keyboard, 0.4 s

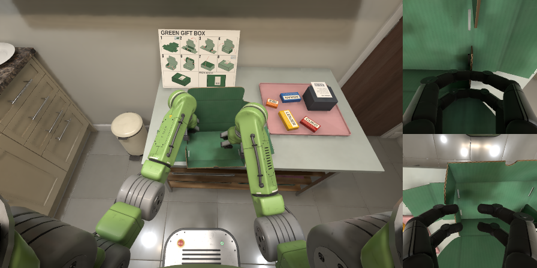R 140 662 381, -1 97 24, -100 -1 -3, 30, tips 19 -26 131, 18 21 130, -18 21 130, -18 -21 131. L -65 700 477, -1 97 26, -100 0 -3, 0, tips 18 5 128, 18 -5 128, -18 -6 130, -18 4 129. Base. Head 0 57. Camera 768, 0 84 54, 100 0 0

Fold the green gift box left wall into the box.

R> d22 r7 s24 i3 x14 thumb 0 5 0 index 0 -6 0 middle 0 -6 0 ring 0 6 0
